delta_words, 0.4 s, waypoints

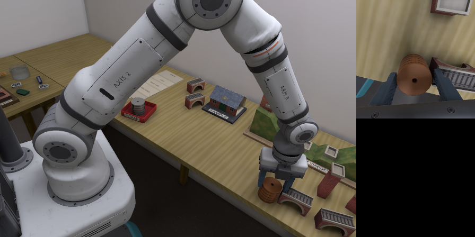R 311 576 428, 5 100 -2, 96 -5 -26, 59. Base. Camera 1430, 4 63 78, 100 -6 0

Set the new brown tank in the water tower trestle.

R left 7 down 15 away 2 tipaway 1 tipleft 3 close 14 B501500500
